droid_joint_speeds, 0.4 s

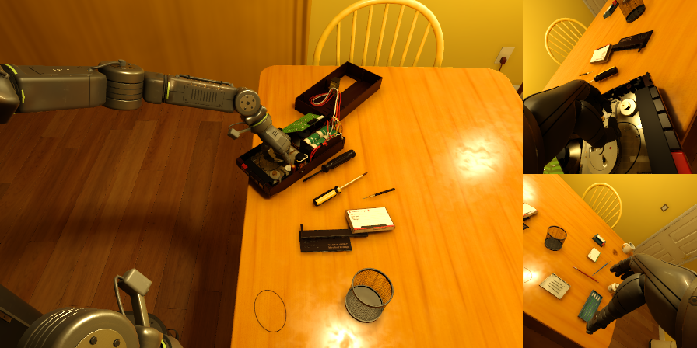R joints 119 41 -117 113 -110 64 -102, 540 -134 341, 0 0 -100, 100 0 0, 81, tips 13 -10 103, 18 89 104, 3 90 105, -11 90 102, -24 88 86. L joints 43 50 -50 45 100 -44 -54, 575 466 50, 0 0 -100, -91 41 0, 3, tips 15 -28 90, 15 -51 92, 5 -36 62, -8 -34 56, -18 -33 50. Torso joints 765. Camera 592 -207 808, -6 64 -77, 100 6 -2

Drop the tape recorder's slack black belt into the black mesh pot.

[0.00, 0.00, 0.00, 0.00, 0.00, 0.00, 0.00, 0.00, 0.000, 0.000, 0.000, 0.000, 0.000, 0.000, 0.000, 0.000, 0.000, 0.000, 0.000, 0.000, 0.000, 0.000, 0.000, 0.01, -0.13, 0.06, -0.27, 0.06, -0.01, -0.24, 0.95, 0.000, 0.000, 0.000, 0.000, 0.000, 0.000, 0.000, 0.000, 0.000, 0.000, 0.000, 0.000, 0.000, 0.000, 0.000, 0.000]
